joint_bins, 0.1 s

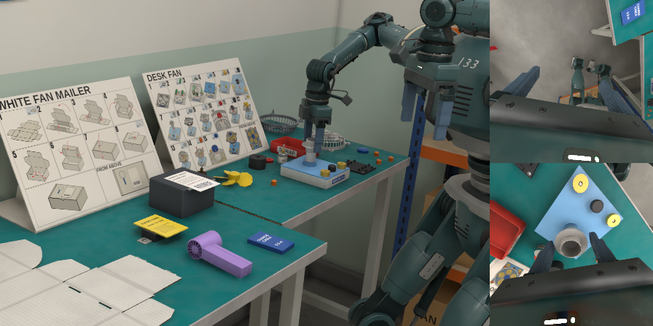R joints 50 99 -70 133 -99 73 35, 269 -385 94, -1 -1 -100, -3 100 -1, 64. L joints -18 125 43 122 -52 89 -130, 329 256 345, 0 0 -100, 0 -100 0, 110. Torso joints 399. Base. Camera 1019 1368 679, -29 -90 -33, -96 28 8

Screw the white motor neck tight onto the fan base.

136 128 120 127 128 128 83 148 128 128 128 128 128 128 128 255 128 128 128 128
